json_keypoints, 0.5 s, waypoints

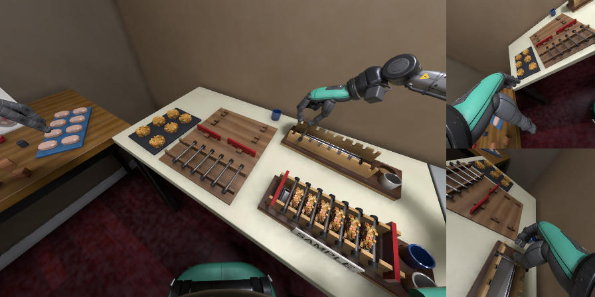R 546 -301 116, 6 8 -100, 68 73 10, 17, tips 15 31 125, 24 63 125, 7 63 126, -10 41 65, -21 39 59. L 346 394 220, 0 0 -100, -90 43 0, 96, tips 15 12 123, 21 -106 124, 4 -106 125, -13 -107 122, -28 -104 102. Base. Camera 143 -3 424, 67 -2 -74, -3 -100 0
{"right": {"points": [538.3, -309.7, 235.8, 533.1, -314.1, 114.5, 558.5, -287.0, 118.2], "thumb": [15.0, 30.9, 124.6], "index": [24.2, 63.3, 125.2], "middle": [6.9, 63.2, 125.8], "ring": [-10.0, 41.0, 64.7], "little": [-21.0, 39.1, 58.9]}, "left": {"points": [346.3, 394.8, 340.4, 294.0, 419.3, 220.3, 398.6, 369.0, 220.5], "thumb": [15.1, 12.0, 123.1], "index": [21.1, -105.7, 124.2], "middle": [4.0, -106.2, 125.3], "ring": [-12.5, -106.9, 121.5], "little": [-28.1, -104.4, 102.2]}, "base": [0.0, 0.0, 0.000]}

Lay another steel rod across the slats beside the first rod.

{"right": {"points": [522.9, -183.6, 302.4, 545.1, -150.6, 187.7, 560.6, -121.7, 205.0], "thumb": [15.1, 30.1, 124.5], "middle": [6.9, 63.3, 125.8], "ring": [-10.0, 40.0, 65.7], "little": [-20.7, 39.1, 59.1]}, "left": {"points": [346.3, 395.0, 340.3, 294.0, 419.5, 220.2, 398.5, 369.2, 220.4]}, "base": [0.0, -0.1, 0.000]}
